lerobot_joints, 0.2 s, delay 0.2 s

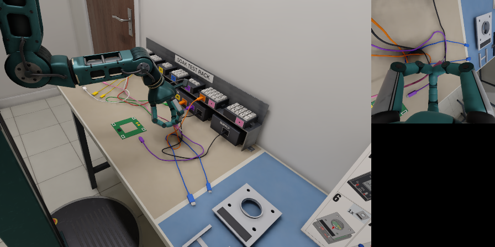R joints 17 -14 110 11 -62 109, 365 -141 84, 11 -51 -85, -76 -59 26, 1, tips 0 -9 137, 6 3 134, -9 5 137. Torso joints 813. Base. Camera -30 -603 554, 56 57 -60, 76 -64 9
{"j1.pos": 17.3, "j2.pos": -14.1, "j3.pos": 109.7, "j4.pos": 10.5, "j5.pos": -61.7, "j6.pos": 108.9, "grip.pos": 1, "thumb_x.pos": 0.0, "thumb_y.pos": -9.3, "thumb_z.pos": 136.6, "index_x.pos": 5.9, "index_y.pos": 3.4, "index_z.pos": 133.9, "middle_x.pos": -9.3, "middle_y.pos": 5.4, "middle_z.pos": 136.6, "t1.pos": 812.8, "forward.pos": 0.0, "left.pos": 0.0, "turn_left.pos": 0.0}

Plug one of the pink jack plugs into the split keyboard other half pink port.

{"j1.pos": 17.2, "j2.pos": -14.1, "j3.pos": 109.7, "j4.pos": 10.2, "j5.pos": -61.7, "j6.pos": 109.2, "grip.pos": 0, "thumb_x.pos": 0.0, "thumb_y.pos": -3.6, "thumb_z.pos": 132.4, "index_x.pos": 2.4, "index_y.pos": 0.7, "index_z.pos": 131.0, "middle_x.pos": -2.1, "middle_y.pos": 0.8, "middle_z.pos": 131.2, "t1.pos": 812.8, "forward.pos": 0.1, "left.pos": 0.0, "turn_left.pos": 0.0}
